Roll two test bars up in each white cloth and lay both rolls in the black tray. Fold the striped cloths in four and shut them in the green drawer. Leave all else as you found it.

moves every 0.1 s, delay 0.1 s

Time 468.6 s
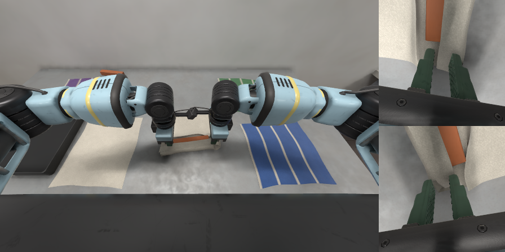C555 R524615314500600500500500600022e599555295 L481616312500600500500500400022e405555297 E500555

R517495488 L482496483
R514496490 L484496486
R510498493 L488497490
R506499496 L493499494
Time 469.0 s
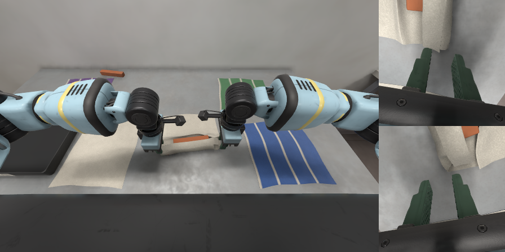C555 R532613309500600500500500600028e607554291 L473614305501600501500501400028e396554293 E500555

L497500497
R501500499500500500503 L499500499500500500503
R500500500
hold
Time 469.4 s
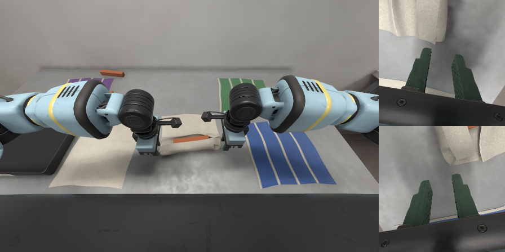C555 R534613308500600500500500600031e609554290 L471614303500600501500501400031e394554291 E500555

hold
hold
R500500500501500500500
R499500500503500500500
R499500500507500500500
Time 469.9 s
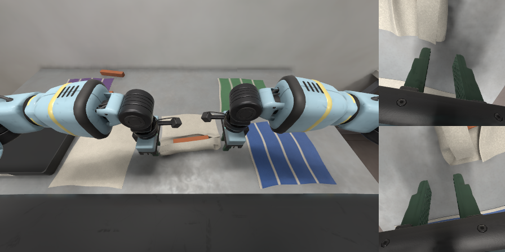C555 R533613308500600501500499600031e609554290 L471614303500600501500501400031e394554291 E500555

R499501500509500500500e500495500
R498502500512500500500
R498501500514500500500
R498501499514500500500
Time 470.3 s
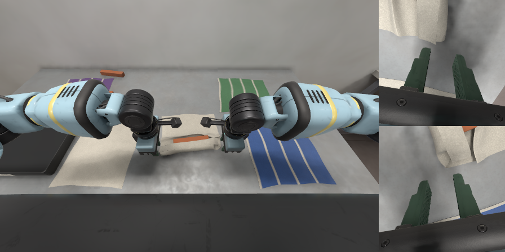C555 R533613308500599517500483599031e609553290 L471614303501600501500501400031e394554291 E500555

R498500500514500500500
R497501500515500499500
R497501500515500499500
R498501500514499500500
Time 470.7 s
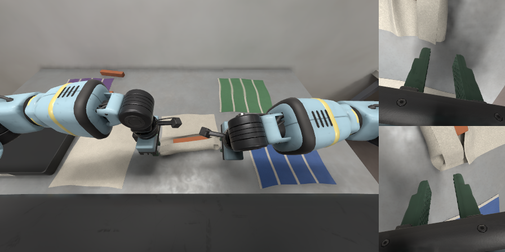C555 R532614308501592538500462592031e608554290 L471614303500600501500501400031e394554291 E500555

R498501501514499500500
R497502502515500500500
R497504503515500500500
R497506505515500500500
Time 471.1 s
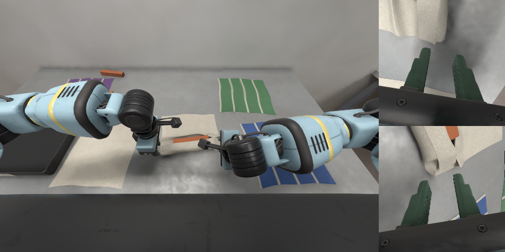C555 R530614309500582557500443582031e606558290 L471614303500600501500501400031e394554292 E500555

R497508507514500500500
R497508507512500500500
R498507506511500500500e492507502
R498505505508500500500e494504502
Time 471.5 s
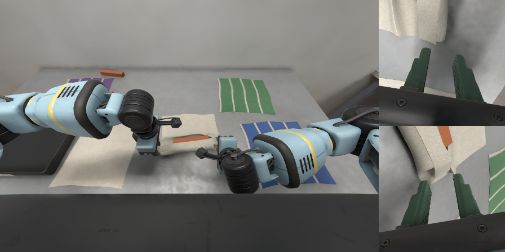C555 R529617311500569572500428569031e603564291 L471614303500600501500501400031e394554291 E500555

R499502503505500500500
R500501501
hold
hold
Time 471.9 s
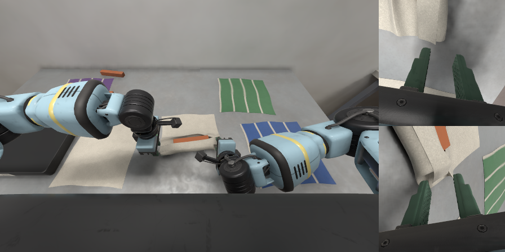C555 R529619313500564577500423564031e601566291 L471614303500600501500501400031e394554292 E500555

hold
R500501500
R500502501
R500504502
R500505502
R501505502
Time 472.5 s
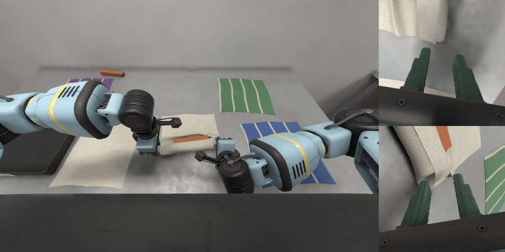C555 R529620313500564577500423564031e601566291 L471614303500600501500501400031e394554292 E500555

R501504502
R500504502
R500505502
R500505502
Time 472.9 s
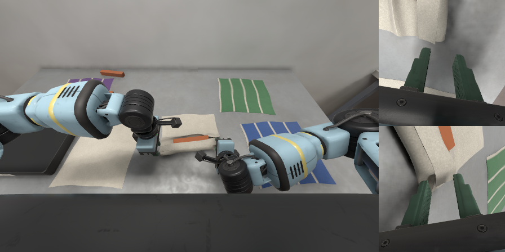C555 R529622314500564577500423564031e601567291 L471614303500600501500501400031e394554292 E500555

R500504502
R500502503500500500497
R500502504500500500490
R501502504500500500504
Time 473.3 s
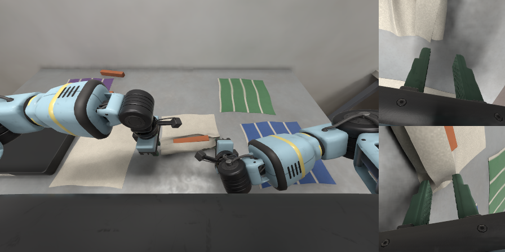C555 R529623315500564577500423564022e601567291 L471614303500600501500501400031e394554292 E500555

R500501504500500500510
R500501504
R500502499
hold
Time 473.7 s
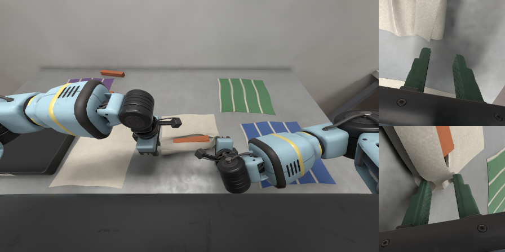C555 R529623317500564577500423564030e601567291 L471614303500600501500501400031e394554292 E500555

hold
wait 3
R501502499
R501501498499500500503
R500500497
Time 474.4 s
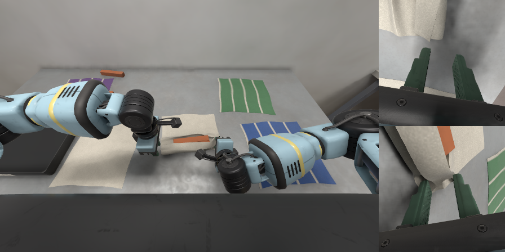C555 R529623316500564577500423564030e601567291 L471614303500600501500501400031e394554292 E500555

R500499496499500500503
R500498495
R499498493
R499499492
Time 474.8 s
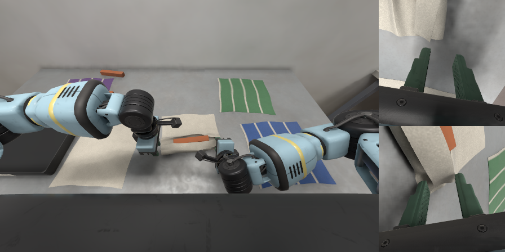C555 R529622314500565576500424565034e601567290 L471614303500600501500501400031e394554291 E500555

R499499492500500499503
R498500491
R497500491500500500500
R495500493
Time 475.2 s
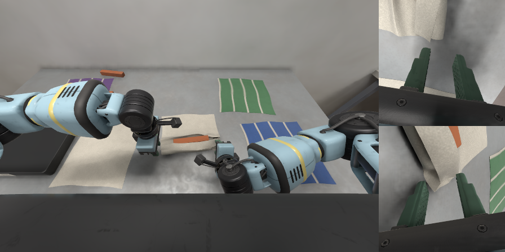C555 R528622310501565576500424565037e600569291 L471614303500600501500501400031e394554292 E500555

R492499495
R489500497
R488500497
R487500497
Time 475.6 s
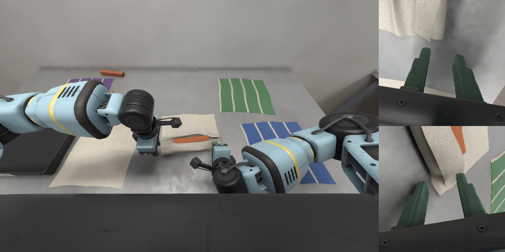C555 R524622308500565576500424565037e596571292 L471614303500600501500501400031e394554292 E500555

R487500497
R487500498e485502505
R487500498
R490500499
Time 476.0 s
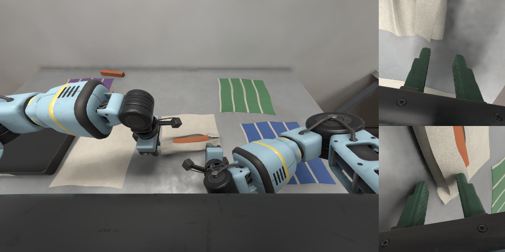C555 R519622307500565576500424565037e590573293 L471614303500600501500501400031e394554292 E500555

R493500499
hold
hold
R500500500
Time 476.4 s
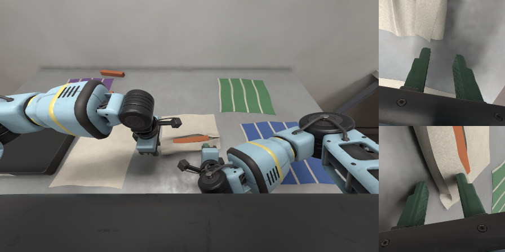C555 R516622307500565576500424565037e586574294 L471614303500600501500501400031e394554292 E500555

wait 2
R498500500
R495500500
R492500501
R491499501501500501500
R491499502
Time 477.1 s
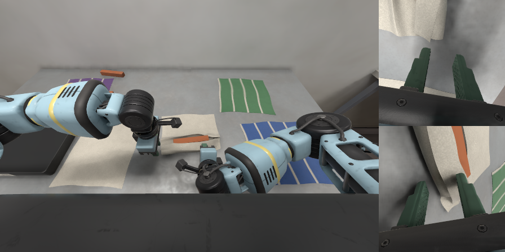C555 R514622307501565576500424565037e584574295 L471614303500600501500501400031e394554292 E500555

R492499503
R494499504
R497500504
R499500503
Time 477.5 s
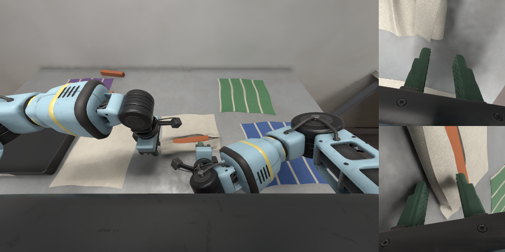C555 R511621308500564577501423564037e582575295 L471614303500600501500501400031e394554292 E500555

R499500503
hold
hold
hold
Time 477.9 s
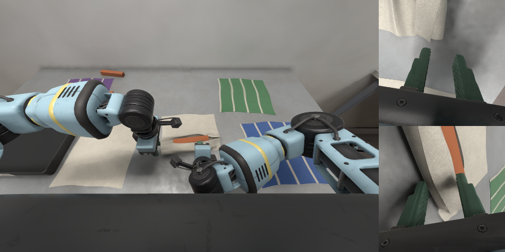C555 R510621309500564577501423564037e581575295 L471614303500600501500501400031e394554292 E500555

R501499500500500500489
hold
R500500500
hold
R500500500500500500488
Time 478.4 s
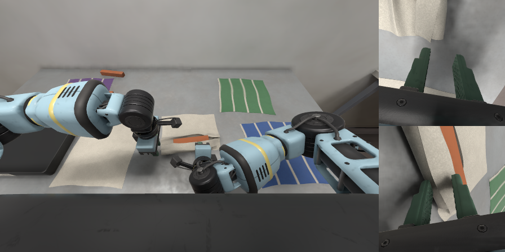C555 R511621309500564577501423564026e582575295 L471614303500600501500501400031e394554292 E500555

R500500500
hold
hold
R500500500500500500486
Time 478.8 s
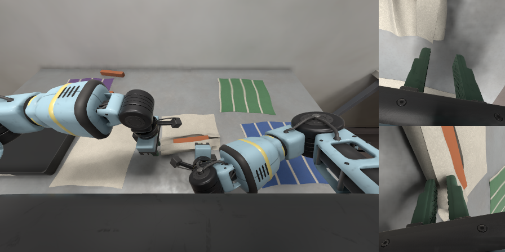C555 R510621309500564577501423564014e582575295 L471614303500600501500501400031e394554292 E500555

hold
hold
hold
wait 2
R500501500498500500500
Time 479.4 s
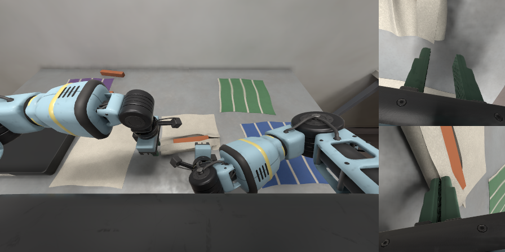C555 R510621310500564577501423564002e582575295 L471614303500600501500501400031e394554292 E500555

R500500500496500500500
R500499500494500499500
R500499501492499499500
R500497501489500500500e506491502
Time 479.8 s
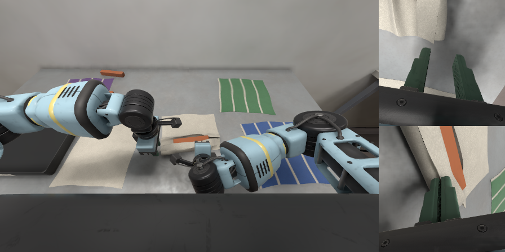C555 R510620310500568573500427568002e582574295 L471614303500600501500501400031e394554292 E500555

R500496501488500500500
R500495502487500500500
R500496503487500500500
R499496503486500500500
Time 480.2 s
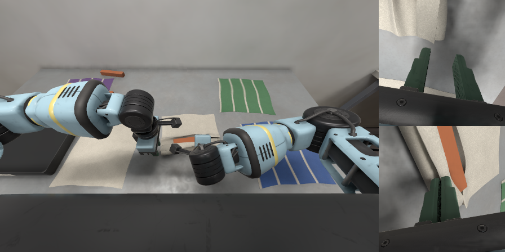C555 R510618311500580560500440580002e585570296 L471614303500600501500501400031e394554292 E500555

R500497504486500500500
R500497504486500500500
R500497504486500500500
R499497504485500500500
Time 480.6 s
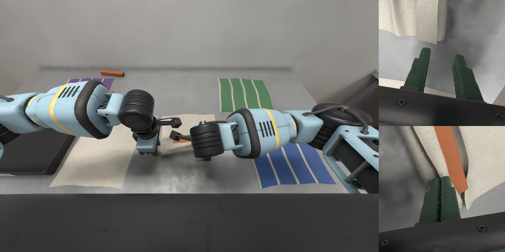C555 R510617312500591542500458591002e587568296 L471614303500600501500501400031e394554292 E500555

R499497504485500500500
R499498504485500501500
R499498504486500501500
R500499505486500500500
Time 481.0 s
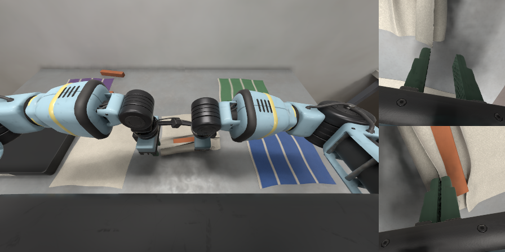C555 R510616314500598520500480598002e587566297 L471614303500600501500501400031e394554292 E500555

R499499505486500500500e494496503
R499500505486500500500
R499500505486500500500
R500501505486500500500
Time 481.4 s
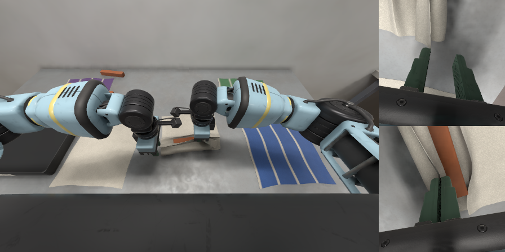C555 R510616316500600499500501600002e585565298 L471614303500600501500501400031e394554292 E500555

R499501505487500500500
R499501505487501500500
R500501505487500499500
R500502505487500499500
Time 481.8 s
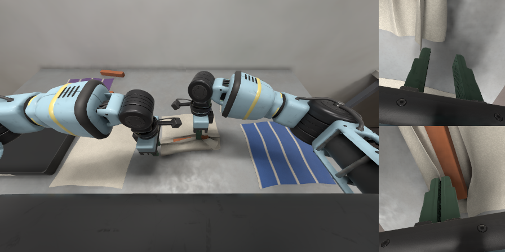C555 R509616318500598478500522598002e581566299 L471614303500600501500501400031e394554292 E500555

R499503505488500500500
R499503505489500500500
R499503505489500500500
R500503505488500500500
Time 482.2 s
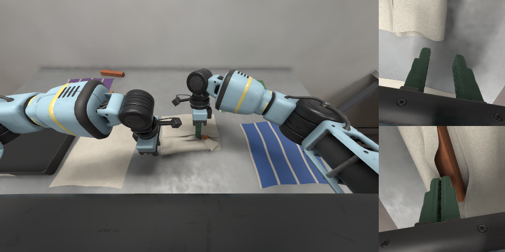C555 R509617320500592461500539592002e575567299 L471614303500600501500501400031e394554292 E500555

R500503504488500500500e483495503
R499503504489500500500e482491504
R499503505490500500500e480495502
R500504504490500500500
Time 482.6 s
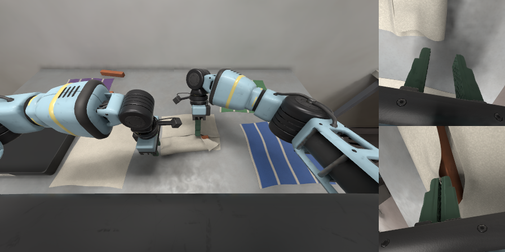C555 R509619322500583445500555583002e567566301 L471614303500600501500501400031e394554292 E500555

R500503503492500500500
R500502502495500499500
R500501501497500499500
R500501501498500500500
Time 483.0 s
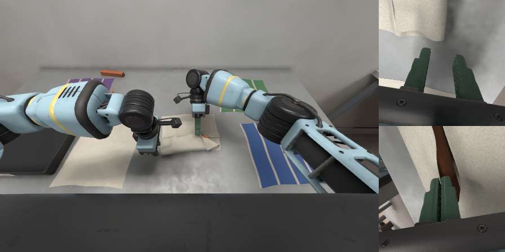C555 R509620323500577436500564577002e559566300 L471614303500600501500501400031e394554292 E500555

hold
R500500500
hold
R500500500500500500510
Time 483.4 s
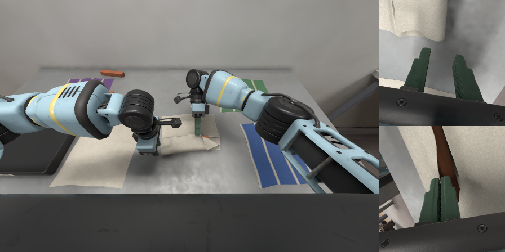C555 R509620323500576435500565576002e557566300 L471614303500600501500501400031e394554292 E500555

R500500500500500500506
hold
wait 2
R502500500
R504501500e506497502
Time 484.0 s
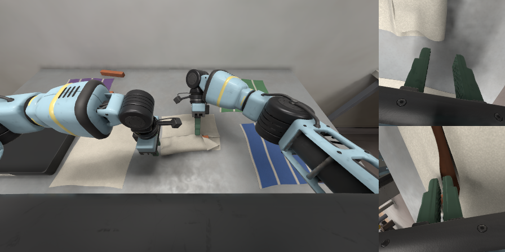C555 R509620323500576435500565576005e558566300 L471614303500600501500501400031e394554292 E500555

R507501500e509495502
R508500501501500500500e510496502
R509500501e509498500
R509501501e508500500
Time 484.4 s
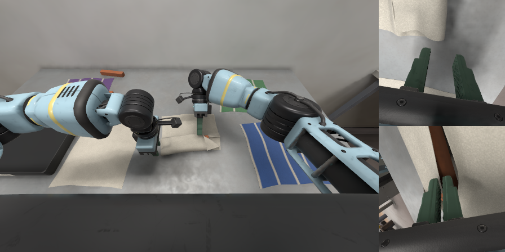C555 R512620323500577436500564577005e561564301 L471614303500600501500501400031e394554291 E500555

R509500501
R509501501
R509499501
R509500501
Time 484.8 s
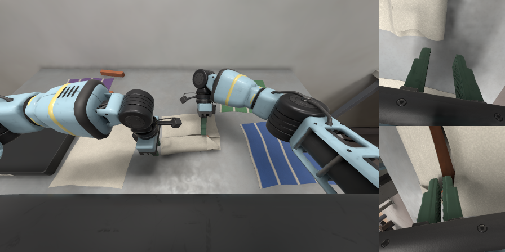C555 R515620324500577436500564577005e564565301 L471614303501600501500501400031e394554291 E500555

R509500501
R509500501
R509500502
R509501502
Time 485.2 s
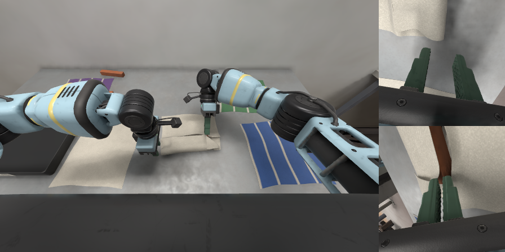C555 R519620324500577436500564577005e568565301 L471614303501600501500501400031e394554291 E500555

R509501502
R509501502e505495501
R509501502e505492501
R509500502e505494501
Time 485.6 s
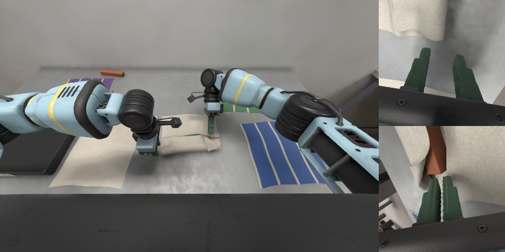C555 R523620325500577436500564577005e570564301 L471614303500600501500501400031e394554291 E500555

R508500503e505497500
R508500503
R507500505502500500500
R506499507503500500500
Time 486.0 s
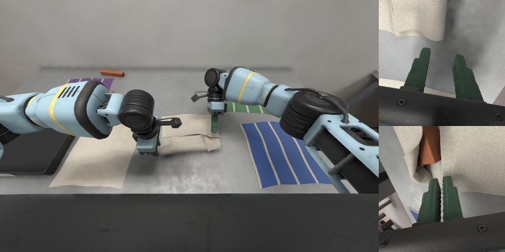C555 R527620326500577436500564577005e572562301 L471614303500600501500501400031e394554291 E500555

R506498507503500500500
R506499507504500500500
R505499506
R503499504502500500500
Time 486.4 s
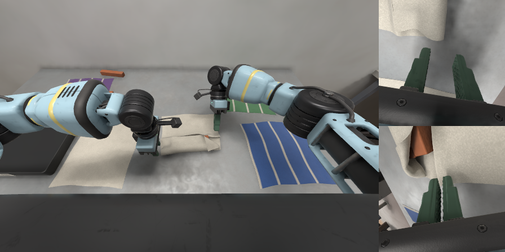C555 R530620329500580440500560580005e574561301 L471614303501600501500501400031e394554291 E500555

R501500502
hold
hold
R500499501501502499503 L500500502500499500500
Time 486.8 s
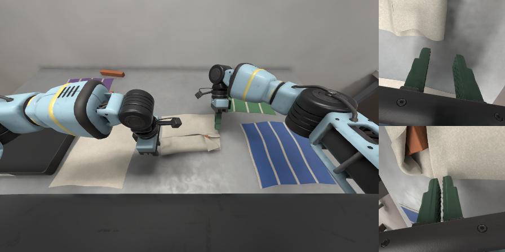C555 R531620330500581441500559581005e575560301 L471614303500600501500501400031e394554292 E500555

R499498503502503498505 L500499505500497500500
R499497506503505497500 L500499510500494500500
R499496507504507495504 L500499514500491500503
R499494509506509494500 L501498517500489500500
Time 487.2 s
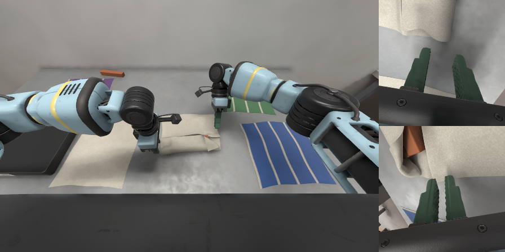C555 R530619332500583444507556583014e575560301 L471613306500600501507501400031e395554292 E500555

R498493511507511493504 L501497520500488500500
R498493512507512493500 L500497521500487500500
R498494511507511494500 L500499521500486500500
R498495511507512494500 L500500520500486500500
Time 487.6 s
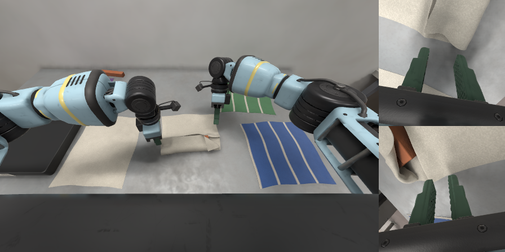C555 R529616337500588453526546585018e576557302 L471612315500600500525500403034e397554293 E500555

R499497510507512494505e502491501 L501500518500486500500
R498500509506512495500 L501501517500486500500
R498501508505513495500 L501502516500485500503
R498502508505513495500 L500503515500485500500
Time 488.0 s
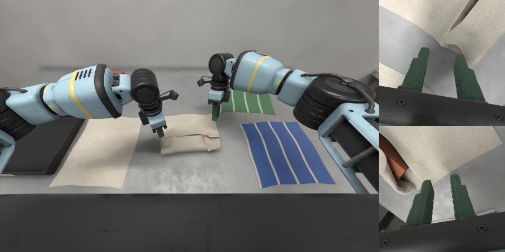C555 R529615341500592462545534582023e576554302 L471613323500600500545500411034e399554294 E500555

R499502508506513495503 L500503515500485500500
R499502507505513495500 L501504514500485500500e506499503
R499502507505513495500 L501504514501485500500
R498502508506513496500 L501503515501485500500
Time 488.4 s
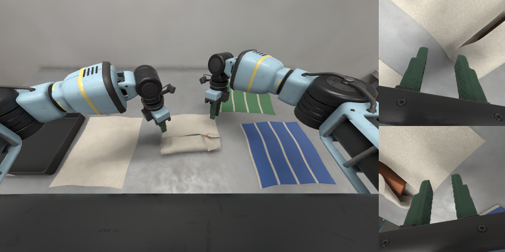C555 R528616344500595469563524574026e577553302 L472615329500600499565499424037e402555295 E500555

R499503508505513496504 L501503515500485500500
R499503508505513497500 L501503515500485500500
R498502508505514497500 L501504515500485500500
R498502507505514497500 L500504514500485500500
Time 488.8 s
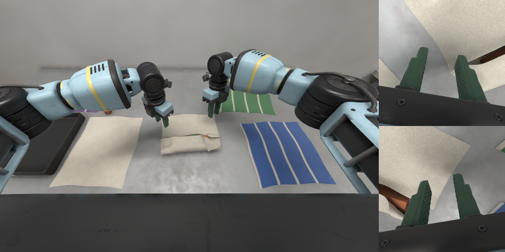C555 R528617348500597477578515561030e577553302 L472616336500600500581500441037e405556297 E500555

R499502508506513497503e501496501 L501503514501485500500
R499502508506513497500e502495500 L501503515501485500500
R499501508505514498500 L501503515500484500503
R498502508505514498500 L501503515500484500500
